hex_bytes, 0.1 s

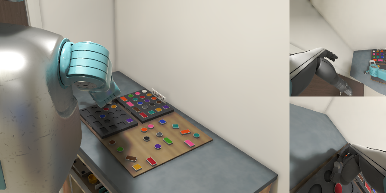R -140 809 1291, 6 100 -3, 65 -2 76, 11, tips 18 28 107, 18 65 108, 7 45 63. L -315 231 1178, 0 100 0, -10 0 -99, 96, tips 15 12 123, 21 -106 124, 4 -106 125. Base. Camera 830, 1 51 86, 100 -3 0

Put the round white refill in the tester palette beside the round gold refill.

7FD8007E97FD82B800DDC8017F3800800800800800800800800800800800800800000800800800800800800800800800800800800
